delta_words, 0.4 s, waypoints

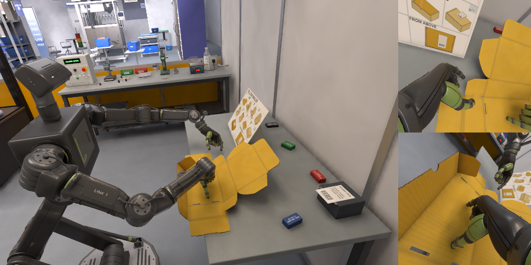R -24 737 822, 9 100 0, -10 1 99, 71, tips 15 -12 123, 15 105 124, 6 43 74, -10 40 66, -22 39 59. L 38 682 1076, 4 62 -79, -88 -35 -32, 40, tips 15 -10 125, 16 -85 125, 6 -43 74, -10 -40 66, -22 -39 60. Base. Camera 1530, -4 47 88, 100 8 0

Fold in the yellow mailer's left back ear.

R left 3 down 14 near 3 tipnear 2 close 4t499501501i502496502m500500501r500500500l501500500 L right 3 down 38 near 33 tipaway 0 open 1t500500500i499500500m500500500r500500499l500499499 B500500500
